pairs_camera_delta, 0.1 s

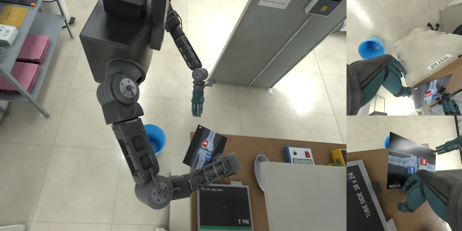R 247 280 1048, 36 66 66, -41 -52 75, 39, tips 14 20 124, 21 73 125, 4 74 125, -12 75 122. L 154 -12 1192, 0 94 -33, 12 -33 -94, 39, tips 15 -20 124, 21 -74 126, 4 -74 125, -12 -75 122. Base. Camera 1910, 15 -41 -90

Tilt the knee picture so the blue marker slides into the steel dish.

R: position x=-14 y=-1 z=+0 rotation rx=+0.0 ry=-0.2 rz=+0.0 grip=+3 thumb thumb_x=+0 thumb_y=+0 thumb_z=+0 index index_x=+0 index_y=+5 index_z=+1 middle middle_x=+0 middle_y=+0 middle_z=+0 ring ring_x=+0 ring_y=+0 ring_z=+0 | L: position x=+0 y=+0 z=+0 grip=+1 thumb thumb_x=+0 thumb_y=+0 thumb_z=+0 index index_x=+0 index_y=+0 index_z=+0 middle middle_x=+0 middle_y=+0 middle_z=+0 ring ring_x=+0 ring_y=+0 ring_z=+0 | base forward=+0 left=+0 turn_left=+0.0
